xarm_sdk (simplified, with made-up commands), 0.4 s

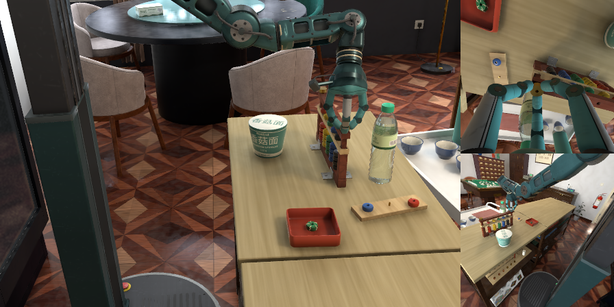R 592 -115 975, 0 0 -100, 27 96 0, 17, tips 0 -17 151, 13 8 150, -15 9 150. Base. Camera 222 -1224 1492, 6 89 -46, 100 -9 -4
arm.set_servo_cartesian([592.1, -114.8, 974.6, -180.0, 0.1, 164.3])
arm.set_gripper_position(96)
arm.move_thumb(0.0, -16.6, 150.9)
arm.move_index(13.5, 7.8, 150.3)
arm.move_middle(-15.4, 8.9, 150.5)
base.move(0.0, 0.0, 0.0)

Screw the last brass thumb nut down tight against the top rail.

arm.set_servo_cartesian([592.0, -115.3, 975.6, -180.0, 0.1, 148.7])
arm.set_gripper_position(10)
arm.move_thumb(0.0, 5.6, 137.6)
arm.move_index(-11.7, -6.8, 131.9)
arm.move_middle(12.8, -7.7, 129.7)
